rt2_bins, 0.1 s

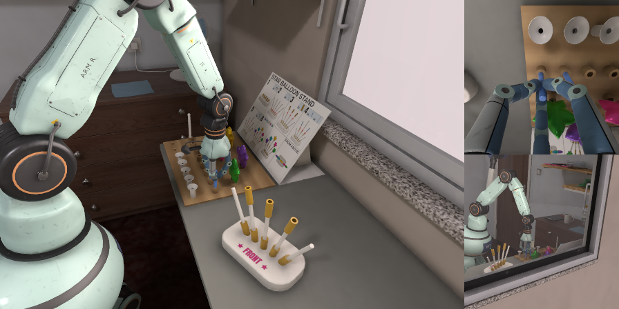R 406 -57 78, 1 0 -100, 87 49 1, 5, tips 0 -10 146, 9 5 147, -10 6 146. Base. Camera -148 -546 652, 66 51 -56, 62 -78 3

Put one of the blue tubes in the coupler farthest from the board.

0 127 126 136 128 128 128 255 128 128 128 128 128 128 128 128 128 128 128 128
